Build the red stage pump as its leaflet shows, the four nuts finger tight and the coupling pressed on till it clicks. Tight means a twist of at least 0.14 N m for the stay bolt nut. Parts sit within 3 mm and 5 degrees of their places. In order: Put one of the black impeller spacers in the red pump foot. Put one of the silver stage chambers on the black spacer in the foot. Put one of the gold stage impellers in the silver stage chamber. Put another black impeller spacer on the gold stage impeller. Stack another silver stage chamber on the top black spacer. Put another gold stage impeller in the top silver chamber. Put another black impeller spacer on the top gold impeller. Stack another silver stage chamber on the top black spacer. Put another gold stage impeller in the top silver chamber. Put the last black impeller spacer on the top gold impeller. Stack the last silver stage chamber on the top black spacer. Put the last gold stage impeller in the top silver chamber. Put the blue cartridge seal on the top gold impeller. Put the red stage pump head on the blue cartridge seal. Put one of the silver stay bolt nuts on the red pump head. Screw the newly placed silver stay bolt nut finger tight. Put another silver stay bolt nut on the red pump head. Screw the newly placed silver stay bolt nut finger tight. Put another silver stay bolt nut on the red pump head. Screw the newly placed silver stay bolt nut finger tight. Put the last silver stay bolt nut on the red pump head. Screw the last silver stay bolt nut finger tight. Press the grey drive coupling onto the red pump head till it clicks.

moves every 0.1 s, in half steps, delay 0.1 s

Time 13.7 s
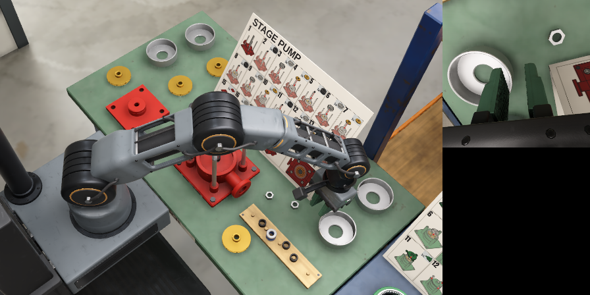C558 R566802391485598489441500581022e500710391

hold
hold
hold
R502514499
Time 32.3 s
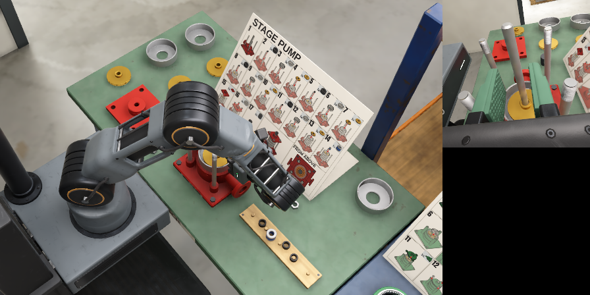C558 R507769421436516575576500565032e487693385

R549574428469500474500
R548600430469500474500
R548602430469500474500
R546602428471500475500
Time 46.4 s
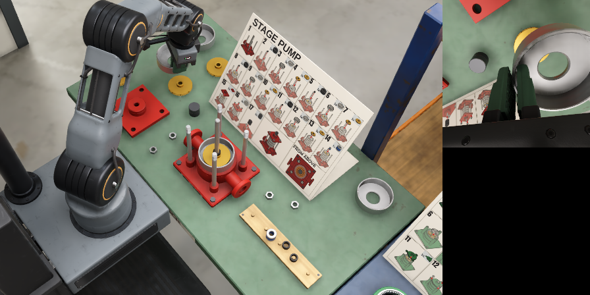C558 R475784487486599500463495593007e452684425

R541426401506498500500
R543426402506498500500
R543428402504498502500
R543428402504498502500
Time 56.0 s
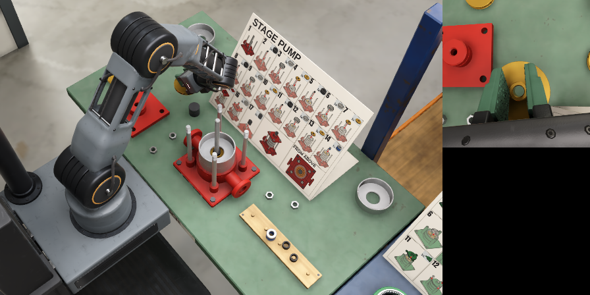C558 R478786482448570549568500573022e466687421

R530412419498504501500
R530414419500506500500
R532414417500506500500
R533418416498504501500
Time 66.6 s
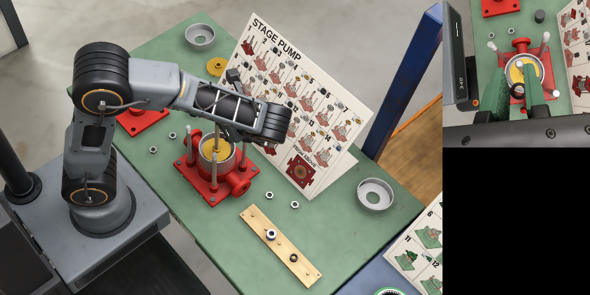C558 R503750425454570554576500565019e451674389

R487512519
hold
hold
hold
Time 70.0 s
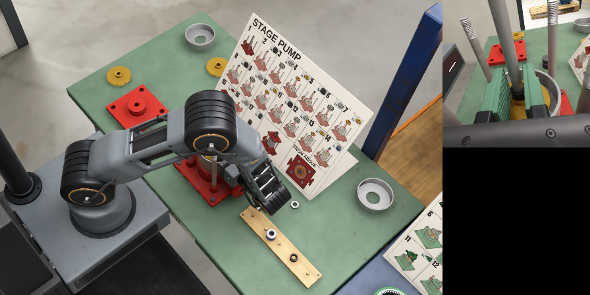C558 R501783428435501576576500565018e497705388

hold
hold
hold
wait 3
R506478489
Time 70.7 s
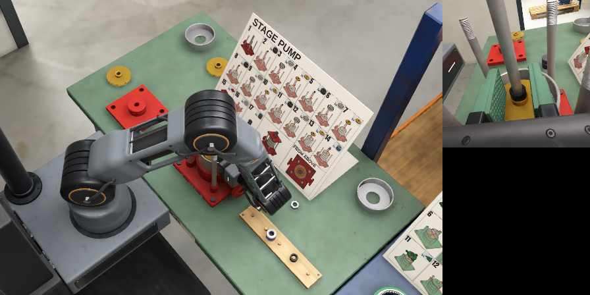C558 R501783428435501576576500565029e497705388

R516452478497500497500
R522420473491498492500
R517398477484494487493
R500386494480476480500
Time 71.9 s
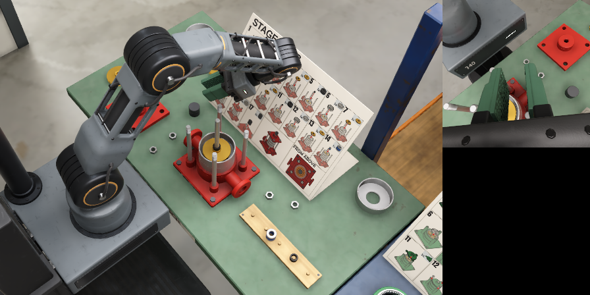C558 R493753446416551483480500598022e472686410

R479562595513414473500
R482564595519414476500
R484564598523414478500
R490564601527416482500
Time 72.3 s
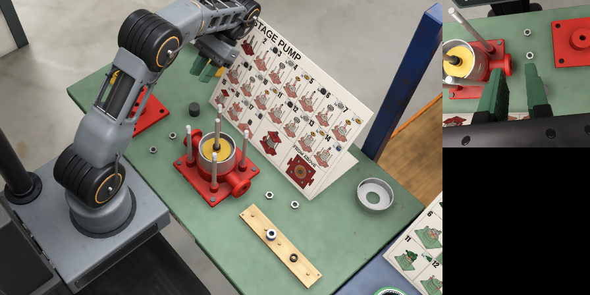C558 R488766467453569445424500565022e467694430

R494564603528414486500
R495562605530414492500
R497562606533414495500
R498562608533414501500
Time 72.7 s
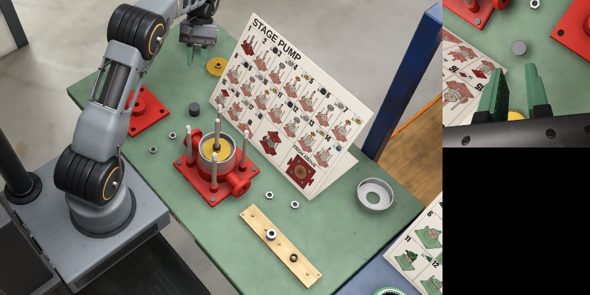C558 R486780490497583445400499505022e459703444

R498560610532414507500
R498560610530414511500
R496560609529414515500
R494560609525414520500
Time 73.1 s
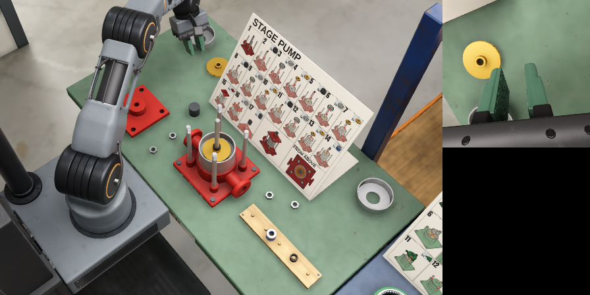C558 R485793514520594471418499442022e453711452

R494556603521418521500
R494546582516434518500
R497532555510456515500
R499516527506478510500
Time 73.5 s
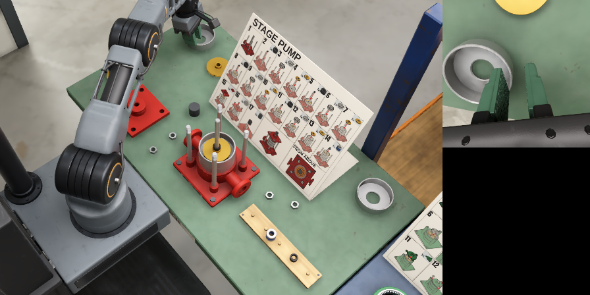C558 R483804534515599493461500408022e454726459

R504506507
hold
hold
R502500499500500500500
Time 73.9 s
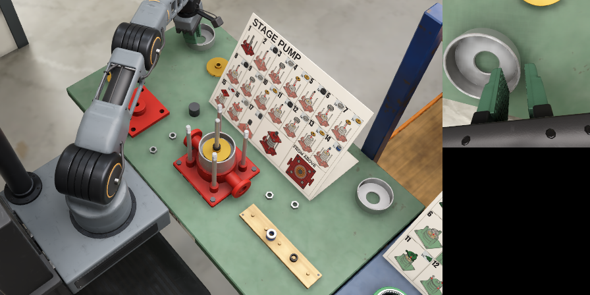C558 R483805536512599496466500406022e454731460

hold
R504506499
R507520496
R507530496
R504532499
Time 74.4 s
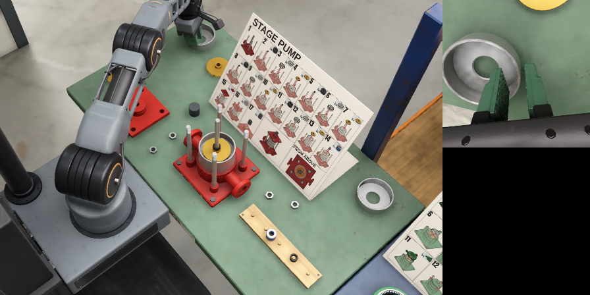C558 R484808535512599496467500406022e455731460

R503524500
R500512500
hold
hold
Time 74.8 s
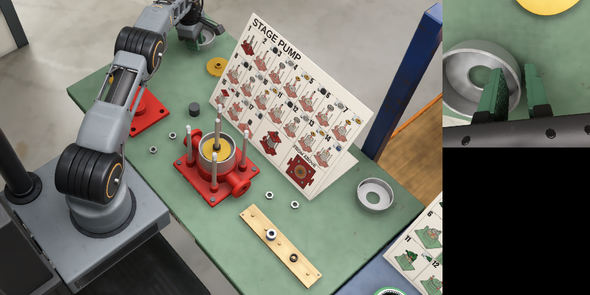C558 R484812535512599496467500406022e455734460

R500498500500500500478
hold
hold
hold
hold
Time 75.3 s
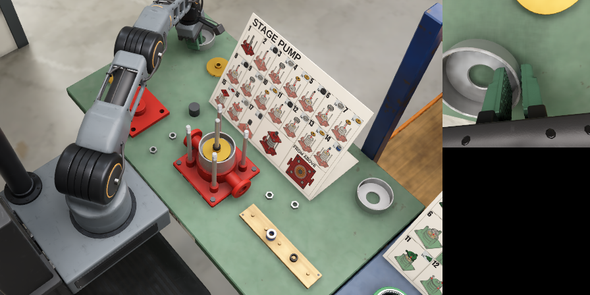C558 R484812535512599496467500406011e455734460

hold
hold
hold
R500480494502502499500
R501456486502506499500
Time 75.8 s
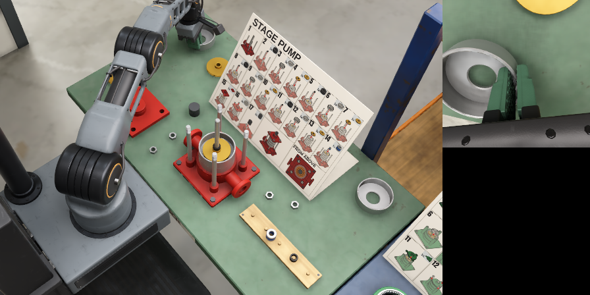C558 R484812535512599495467500406007e455735460

R499434459504520499500
R495426427504534499500
R493422406506542498500
R492422402505546496500
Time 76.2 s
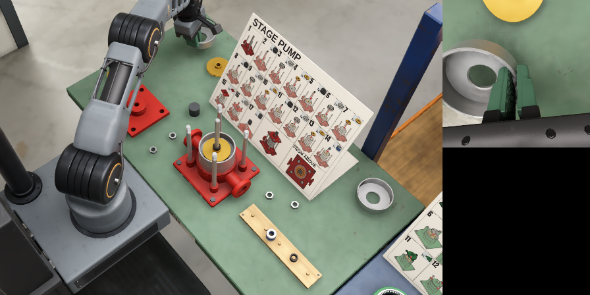C558 R484801526512599495453502412007e454716454

R493422400503546497500
R493422400503546497500
R495424399505548496500
R495424399503552495500
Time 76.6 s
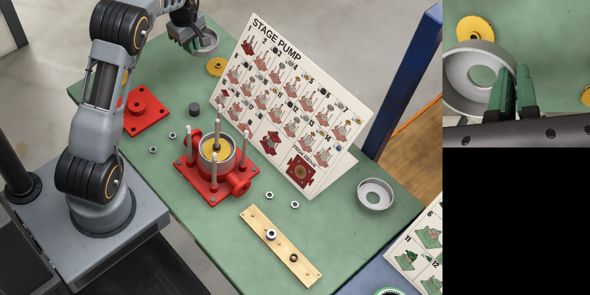C558 R482784505513599494426506433007e451693437

R499428398500556494500
R502430395502560493500
R506434391502566493500
R510438389501572492500
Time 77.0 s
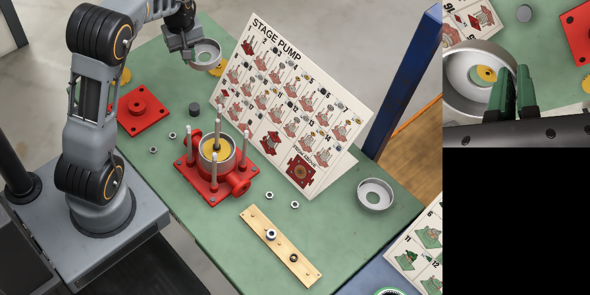C558 R482769482514599491405511469007e446679417

R515444389499578490500
R519448391496584490500
R522452388495586491500
R524456390495578491500
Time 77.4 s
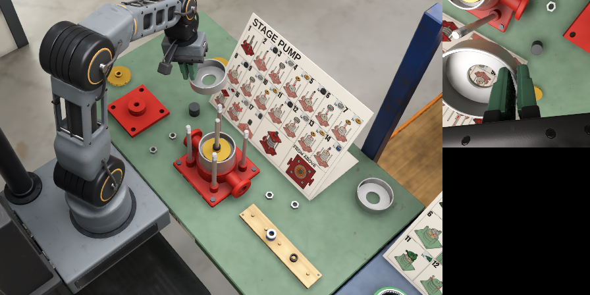C558 R485756458513598483405517527007e440673399

R523464401498546494500
R522476418497512497500
R515514450497494500500
R508548482497490500500
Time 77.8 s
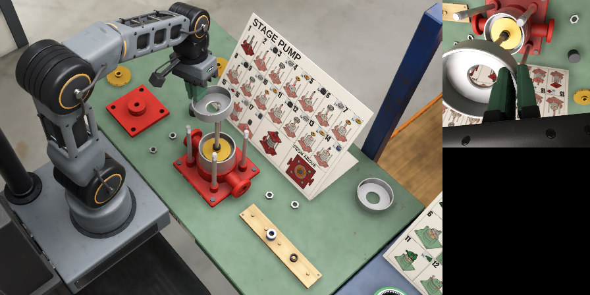C558 R490749437509597478421521558007e433671387

R506558498499492498500
R503548500
R499526498
hold
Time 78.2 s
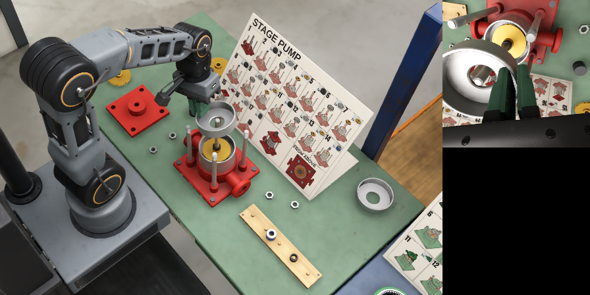C558 R491761434510597478418521554007e436672389

hold
hold
R500514500
R502534499
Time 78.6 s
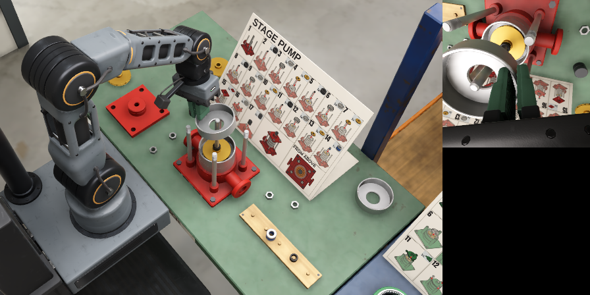C558 R491762434510597478418521554007e436672390

R503556500
R501570502
R500568500
R500556500
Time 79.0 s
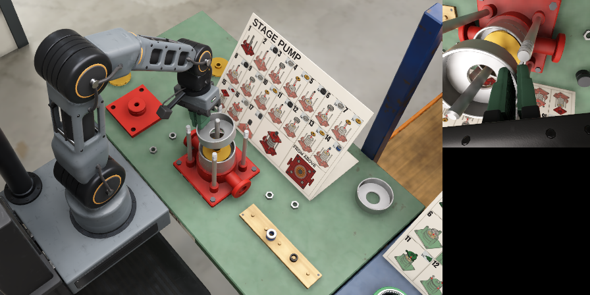C558 R491774434510597478418521554007e441672395

R500538500
R500522500
R499508498
hold
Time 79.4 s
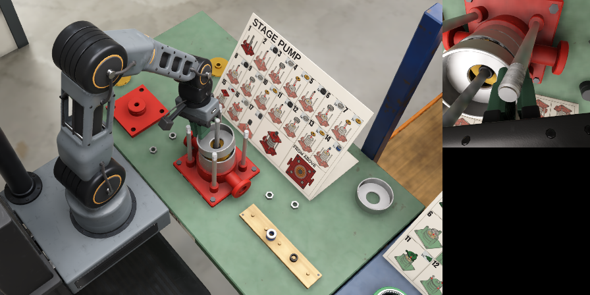C558 R491783434510597478418521554007e446674401

R500498500
hold
R500500500499500498521
hold
hold
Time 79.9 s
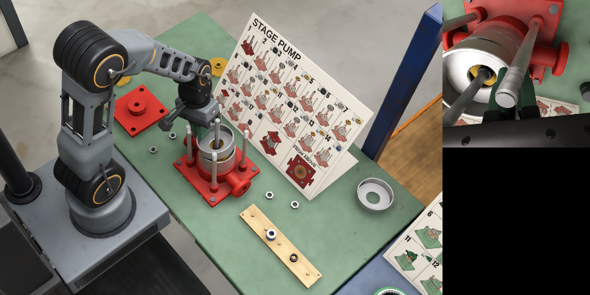C558 R491784434510597478418521554007e446674401

hold
hold
hold
hold
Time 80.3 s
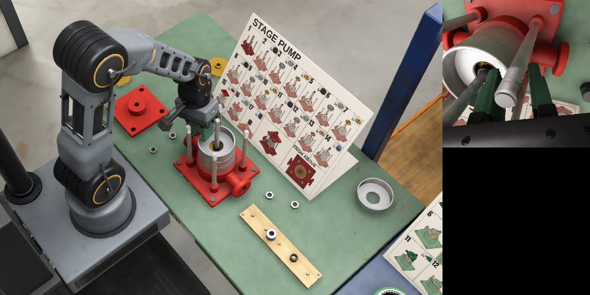C558 R491784434511597478418521554028e446674401

hold
R498478501
R497450503
R498418504
R499402514498494504505
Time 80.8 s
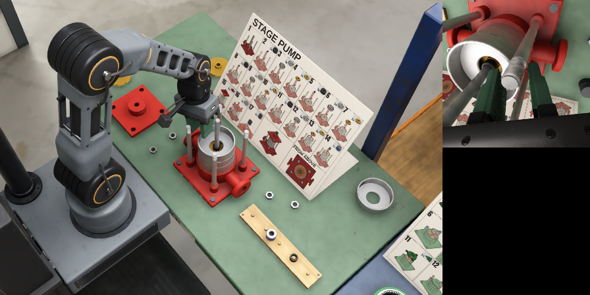C558 R491779434511597478419522554028e443673398

R505424554492476509500
R513460597486456512500
R518486622482446513500
R518498625481444514500
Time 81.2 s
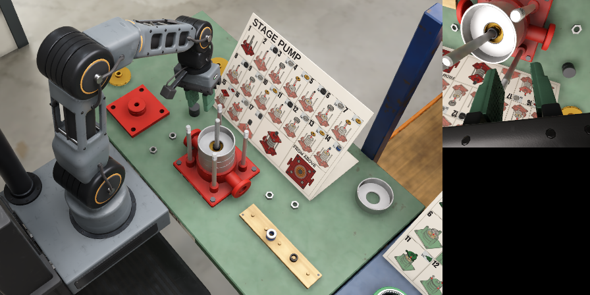C558 R492763446510596475410519538033e442673399

R518504625478442511500
R521512625478440508500
R520526621477436504500
R520544615474432501500
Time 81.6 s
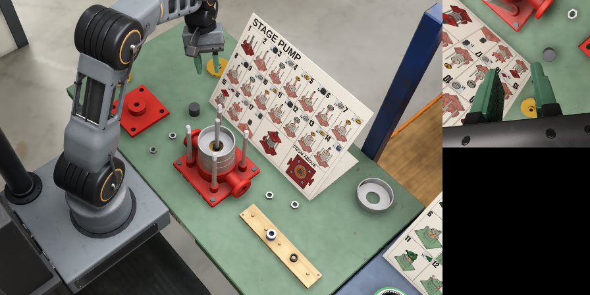C558 R496763473515592464401514493033e452682421

R519562611473432499500
R520576602475432495500
R519590592477432491500
R518598582477432488500
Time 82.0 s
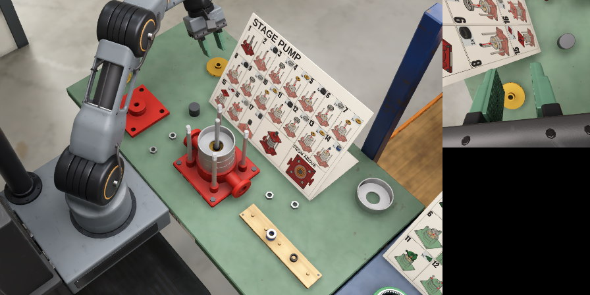C558 R500775496535584459417507444033e455700443

R516604573480434486500
R514604565484440485500
R511586549488452486500
R508560533492466491500
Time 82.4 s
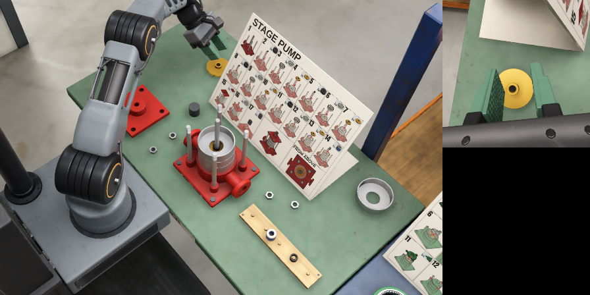C558 R503797512560574469452501412033e453719456

R503532516498482494500
hold
hold
hold
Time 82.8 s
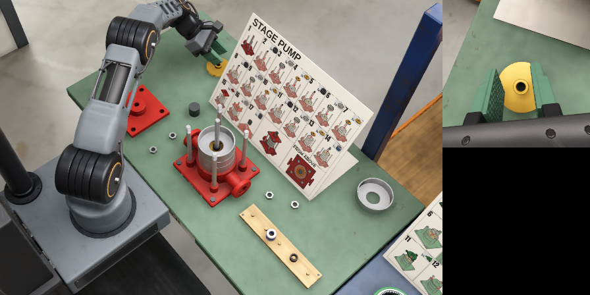C558 R504805517567570476466500406033e452725458

R504514499
R507526496
R506532498
R502528499
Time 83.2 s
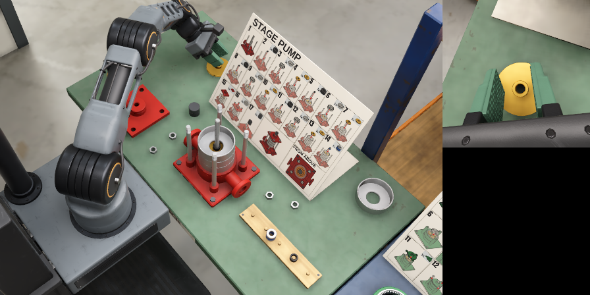C558 R505807516567570476466500406033e453726459

R500516500
R500506500
hold
R500500500500500500484
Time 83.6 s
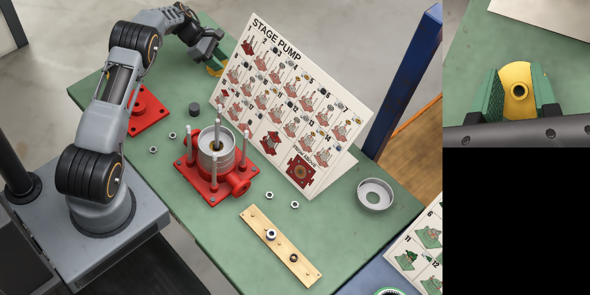C558 R505811516567570476466500406033e453729459

hold
hold
hold
hold
hold
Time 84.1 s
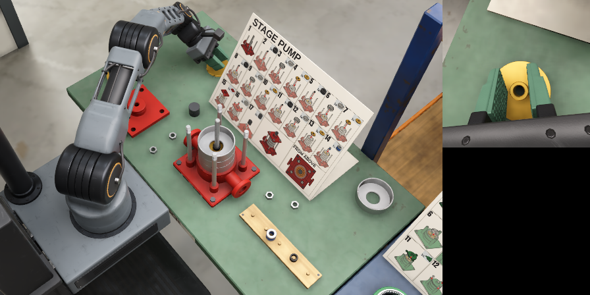C558 R505811516567570476466500406022e453729460

hold
hold
R500500500500500500495
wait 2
R498478494500502500500
R493454482500504500500
R480432459500514500500
